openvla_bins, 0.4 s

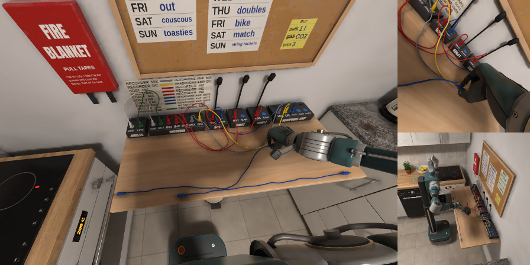R 311 52 621, 14 49 86, -26 -82 51, 0, tips 14 36 125, 16 58 125, 7 44 67, -10 41 59, -21 40 54. Base. Head -7 52. Camera 1527, 0 -62 -78

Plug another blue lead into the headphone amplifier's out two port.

99 94 155 136 120 121 0 128 128 128 128 128 128 128 128 128 128 128 128 128 128 128 128 128 128 128 128
